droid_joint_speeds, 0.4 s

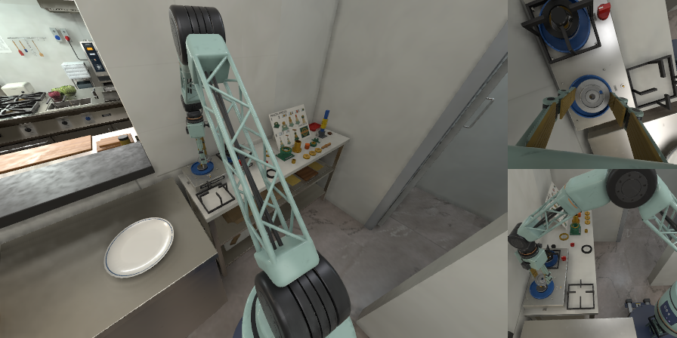R joints 24 47 83 -1 50 107, 843 -370 145, -1 0 -100, -76 65 1, 85. Torso joints 177. Base. Camera 34 143 758, 48 -62 -62, -79 -62 0

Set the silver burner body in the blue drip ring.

[-0.05, 0.06, -0.04, 0.00, -0.04, 0.29, 0.56, 0.000, 0.000, 0.000, 0.000]
